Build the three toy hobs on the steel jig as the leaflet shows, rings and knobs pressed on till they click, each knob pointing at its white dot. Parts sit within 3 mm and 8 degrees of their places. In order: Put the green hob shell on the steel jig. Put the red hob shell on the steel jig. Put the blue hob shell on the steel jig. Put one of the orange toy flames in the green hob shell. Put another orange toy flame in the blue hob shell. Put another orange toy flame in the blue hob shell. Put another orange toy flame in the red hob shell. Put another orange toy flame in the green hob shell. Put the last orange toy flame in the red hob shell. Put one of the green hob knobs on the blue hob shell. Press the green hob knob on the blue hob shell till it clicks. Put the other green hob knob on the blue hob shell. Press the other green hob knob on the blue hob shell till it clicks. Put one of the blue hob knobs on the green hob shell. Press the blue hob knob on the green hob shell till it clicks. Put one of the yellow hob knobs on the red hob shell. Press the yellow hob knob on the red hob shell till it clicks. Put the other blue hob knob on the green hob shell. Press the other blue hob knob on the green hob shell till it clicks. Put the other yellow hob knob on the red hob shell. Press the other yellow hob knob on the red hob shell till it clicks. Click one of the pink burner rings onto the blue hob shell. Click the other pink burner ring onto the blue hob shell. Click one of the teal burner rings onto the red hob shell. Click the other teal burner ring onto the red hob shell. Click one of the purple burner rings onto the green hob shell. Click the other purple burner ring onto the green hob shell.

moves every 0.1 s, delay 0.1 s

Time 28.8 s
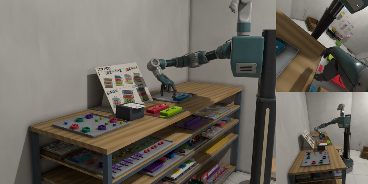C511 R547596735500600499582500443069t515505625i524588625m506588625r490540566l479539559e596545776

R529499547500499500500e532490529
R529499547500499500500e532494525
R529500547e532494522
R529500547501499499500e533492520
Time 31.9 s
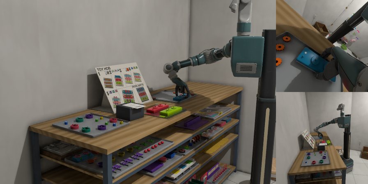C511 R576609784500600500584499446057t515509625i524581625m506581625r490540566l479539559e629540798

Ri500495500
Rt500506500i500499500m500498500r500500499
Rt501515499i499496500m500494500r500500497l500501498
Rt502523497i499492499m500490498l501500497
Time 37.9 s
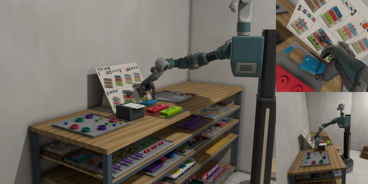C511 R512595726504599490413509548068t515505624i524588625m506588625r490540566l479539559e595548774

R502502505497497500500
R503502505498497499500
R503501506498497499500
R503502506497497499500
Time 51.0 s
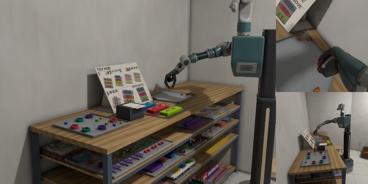C511 R556596809500600500405500532015t514531624i524560626m506561625r490540559l479540553e660528804

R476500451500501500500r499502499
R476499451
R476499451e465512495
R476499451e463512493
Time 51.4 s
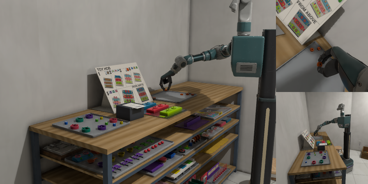C511 R546596788500600500406500534015t515531624i524561626m506561625r490542557l478541552e648534803

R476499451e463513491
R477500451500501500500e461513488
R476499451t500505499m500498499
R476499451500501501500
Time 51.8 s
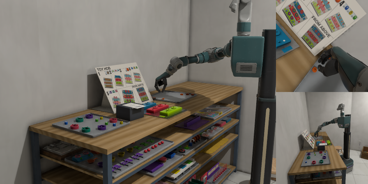C511 R535596767500600500406500534005t516537623i523556624m506558625r490542557l478541552e632539799

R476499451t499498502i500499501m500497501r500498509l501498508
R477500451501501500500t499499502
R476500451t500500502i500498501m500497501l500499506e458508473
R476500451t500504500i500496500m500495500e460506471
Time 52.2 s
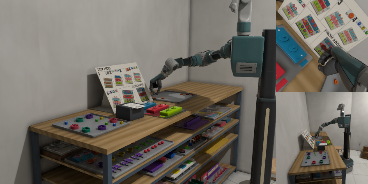C511 R525596747500600500407500535003t515537624i523555625m506556625r490540564l479539558e614545790

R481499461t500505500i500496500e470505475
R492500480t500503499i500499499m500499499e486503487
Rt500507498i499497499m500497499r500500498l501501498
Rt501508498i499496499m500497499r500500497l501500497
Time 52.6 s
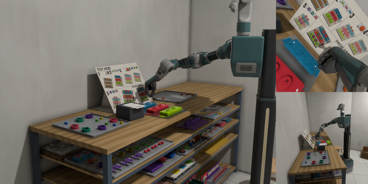C511 R517596731500600501407500536000t515541625i523552625m506552625r490540566l478539560e601547780

Rt500506498i500496499l501500497
Rt500503499i500498499m500498499r500500497l500500497
R502499502m500499499
R507499512500498500500t500497500i500505501m500505500r501500500l501500500
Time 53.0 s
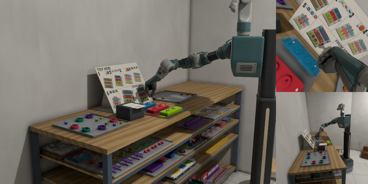C511 R517596732500600500407500536000t515542624i524551625m506551625r490540563l479539556e601547781

R512499524500496500500t500487500i501513501m500513500r500500502l500500502
R517499535500495500500t500482500i502518501m500516500r500501503l500500503
R520499541500494500500i500514499m500513500r500500502l500500503
R521499543500493500500t500492500i499507499r500500502e539487526
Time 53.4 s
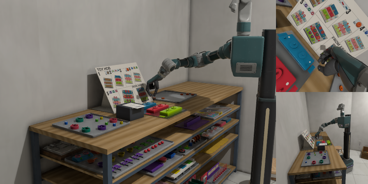C511 R522596741500600500405500531016t515532624i525563626m507563625r490540564l479539558e610545787

R521499544500493500500
R521499544500493500500r500500501
R521500544499493500500m500501500
R521500544499493500500
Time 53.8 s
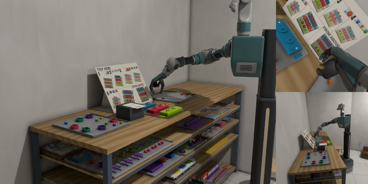C511 R530596761500600501402500521031t515524624i524570625m507569625r490540566l479539559e627540797

R521502543500493500500
R519508538500493500500
R515515531500494500500
R510520519
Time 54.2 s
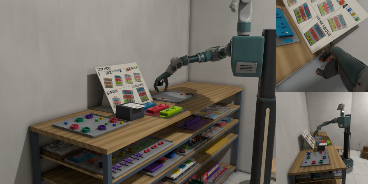C511 R539598779500600500401500511031t515523624i524570625m507570625r490540566l479539559e641536802

R505519508500498500500
R502511501
hold
hold
